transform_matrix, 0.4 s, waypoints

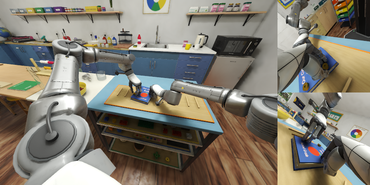R 632 349 40, 23 50 -83, 35 76 55, 0, tips 22 48 87, 18 56 136, 6 47 81, -11 36 72. L 562 449 50, -1 1 -100, 2 100 1, 30, tips 15 -27 134, 26 -74 135, 7 -74 135, -11 -44 71. Base. Camera 122 57 489, 63 50 -59, 62 -78 0
right matrix: -0.909 0.348 0.229 0.632 0.417 0.756 0.505 0.349 0.003 0.555 -0.832 0.040; gripper: 0.000; thumb: 0.022 0.048 0.087; index: 0.018 0.056 0.136; middle: 0.006 0.047 0.081; ring: -0.011 0.036 0.072
left matrix: -1.000 0.015 -0.009 0.562 0.015 1.000 0.008 0.449 0.010 0.007 -1.000 0.050; gripper: 0.030; thumb: 0.015 -0.027 0.134; index: 0.026 -0.074 0.135; middle: 0.007 -0.074 0.135; ring: -0.011 -0.044 0.071
base: 0.000 0.000 0.000

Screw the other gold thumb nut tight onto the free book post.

right matrix: -0.913 0.340 0.223 0.632 0.407 0.765 0.498 0.348 -0.001 0.546 -0.838 0.031; thumb: 0.023 0.049 0.087; index: 0.019 0.052 0.134
left matrix: -0.739 -0.674 -0.005 0.562 -0.674 0.739 0.003 0.451 0.001 0.006 -1.000 0.050; gripper: 0.031; middle: 0.007 -0.073 0.135; ring: -0.011 -0.044 0.070
